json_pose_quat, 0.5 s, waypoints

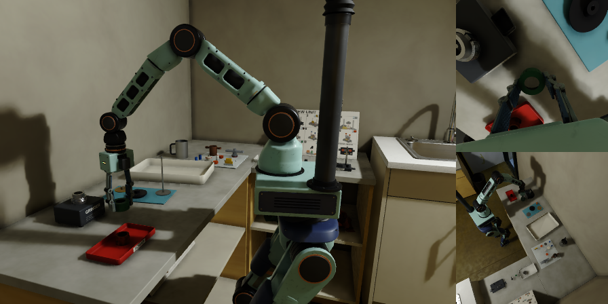R 564 -26 57, 0 0 -100, -50 -86 0, 56. Camera 81 944 494, 11 -96 -24, -99 -12 1
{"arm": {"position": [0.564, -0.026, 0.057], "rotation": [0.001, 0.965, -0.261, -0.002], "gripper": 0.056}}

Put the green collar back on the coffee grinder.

{"arm": {"position": [0.601, -0.018, 0.130], "rotation": [0.000, 0.991, -0.135, -0.004], "gripper": 0.042}}
